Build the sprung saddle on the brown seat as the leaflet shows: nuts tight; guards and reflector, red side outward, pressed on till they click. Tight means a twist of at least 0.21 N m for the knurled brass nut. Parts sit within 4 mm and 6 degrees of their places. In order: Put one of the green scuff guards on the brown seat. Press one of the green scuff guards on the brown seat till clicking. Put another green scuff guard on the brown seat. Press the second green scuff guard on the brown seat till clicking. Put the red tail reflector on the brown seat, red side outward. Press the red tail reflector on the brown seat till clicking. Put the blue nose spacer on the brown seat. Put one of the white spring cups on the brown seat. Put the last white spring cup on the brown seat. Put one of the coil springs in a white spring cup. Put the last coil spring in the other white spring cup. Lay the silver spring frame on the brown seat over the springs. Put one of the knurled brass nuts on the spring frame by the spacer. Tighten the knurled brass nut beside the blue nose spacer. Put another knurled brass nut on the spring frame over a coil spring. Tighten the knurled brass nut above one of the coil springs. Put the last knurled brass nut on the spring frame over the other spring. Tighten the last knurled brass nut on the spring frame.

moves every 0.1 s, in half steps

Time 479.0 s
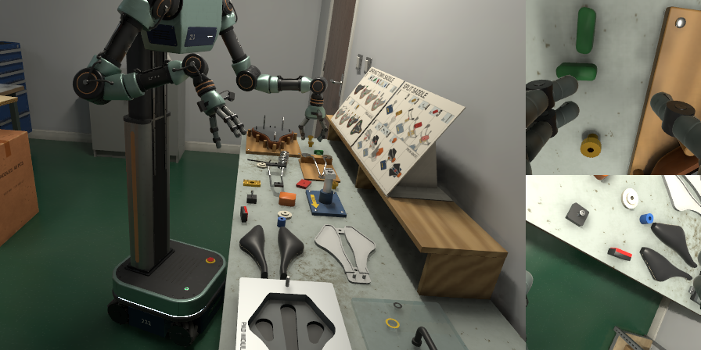C522 R482588533549583472548448429126t500425646i512574647m488574647e376561549 L567623672500600499400500491056t500538646i512465647m488465647e490565693

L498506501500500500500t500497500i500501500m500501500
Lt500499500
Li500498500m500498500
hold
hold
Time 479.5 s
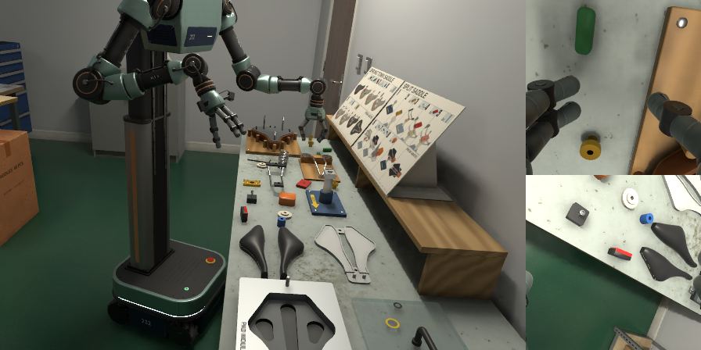C522 R481588533549583472548448429126t500425646i512574647m488574647e376561549 L567623672500600500400500491053t500536646i512466647m488466647e490565693

L501496497500516500500
L506494493500536500500
L509492487500556500500
L509492485500570500500
L510490484500576500500
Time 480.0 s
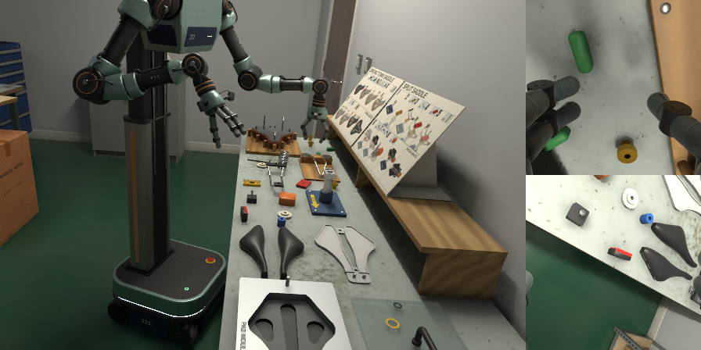C522 R482588533549583472548448429126t500425646i512574647m488574647e376561549 L569622669500600500406500535053t500536646i512466647m488466647e492564690

L513490485500576500500
L513490485500576500500
L510490484499576498500
L510490484499578498500
L512490483502578499500
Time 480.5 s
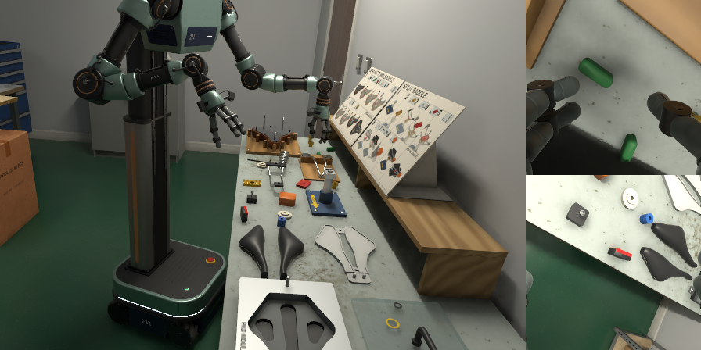C522 R481588533549583472548448429126t500425646i512574647m488574647e376561549 L573619665500600500452500588053t500536646i512466647m488466647e495562686

L512492483502576499500
L510498484500574500500
L508512490500558500500
L506524493500540500500
L501518497500518500500
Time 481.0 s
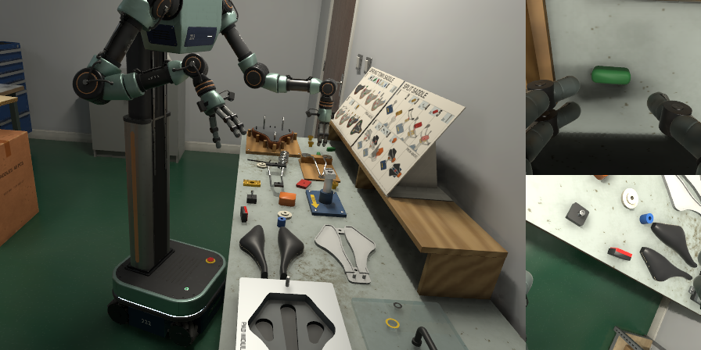C522 R482588533549583472548448429126t500425646i512574647m488574647e376561549 L576622662500600500502500600053t500536646i512466647m488466647e499560682

hold
hold
hold
L496516502
L497534503499500498500
L499544503
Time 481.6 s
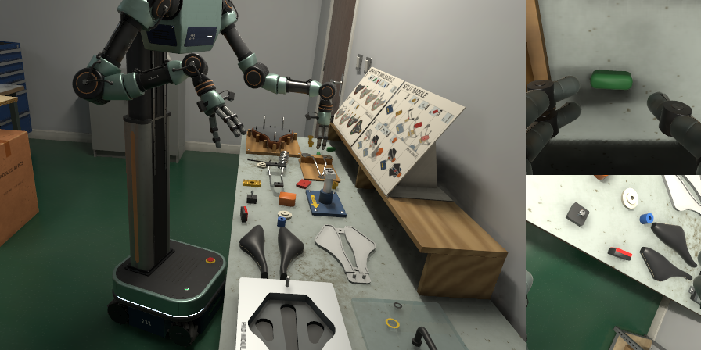C522 R481588533549583472548448429126t500425646i512574647m488574647e376561549 L575626662500600500503500600053t500536646i512466647m488466647e498560682

L498544501
L498538501
L498530501
L498516501
hold
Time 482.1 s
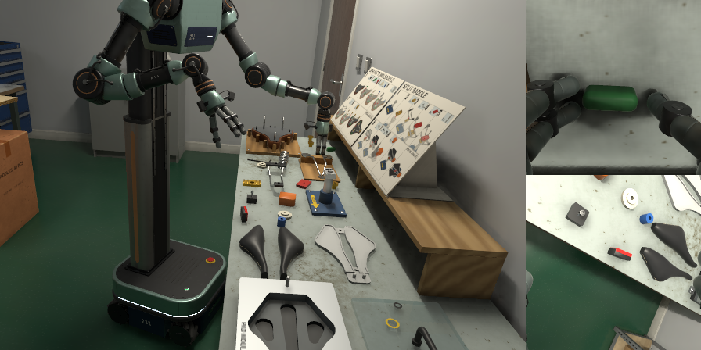C522 R482588533549583472548448429126t500425646i512574647m488574647e376561548 L576636662500600500503500600053t500536646i512466647m488466647e500559681

hold
Lt500495500i500504500m500504500
Li500505500m500505500
Lt500494500i500505500m500505500
Lt500494500i500505500m500505500
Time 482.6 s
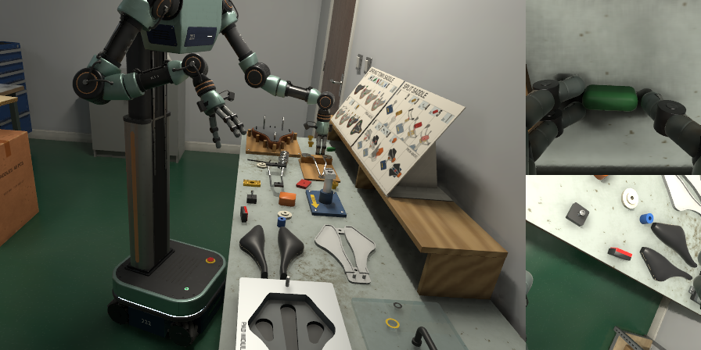C522 R481588533549583472548448429126t500425646i512574647m488574647e376561549 L575636662501600500503500600043t500530646i512470647m488470647e500559681

Lt500494500i500505500m500505500
Lt500494500i500505500m500505500
Lt500499500i500505500m500501500
Lt500496499i500502500m500502500
Lt500492498i500504499m500505499
Lt500489497i500505498m500507498
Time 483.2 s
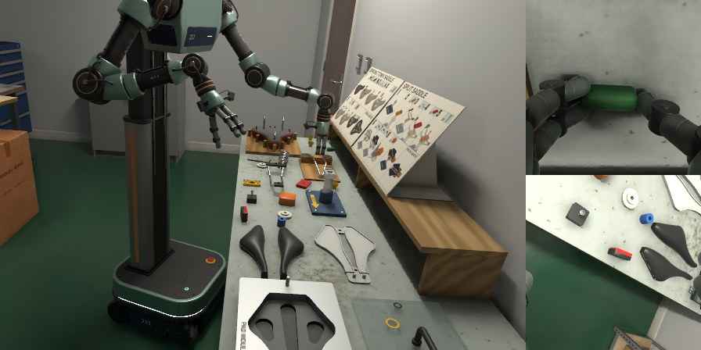C522 R481588533549583472548448429126t500425646i512574647m488574647e376561549 L575636662501600500503500600036t500526646i512474647m488473647e500559681

Lt500492497m500506498
Lt500493498
hold
Lm500506499
hold
L498496501t500492498m500507499
